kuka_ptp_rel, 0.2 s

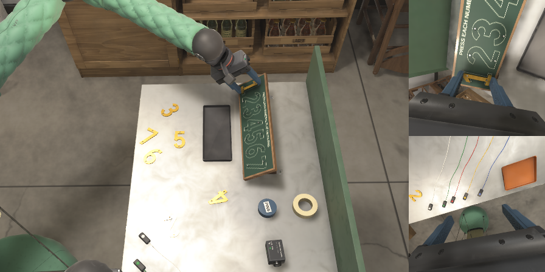R joints 108 51 -84 117 -70 102 -111, 635 -198 179, 0 0 -100, 0 -100 0, 110. L joints 120 65 -120 98 79 -57 -48, 883 515 60, 57 5 -82, -82 -7 -57, 59. Torso joints 454. Camera 852 -358 1071, -7 55 -83, 100 8 -3

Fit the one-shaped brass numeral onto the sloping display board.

L: GRIP(45.1)
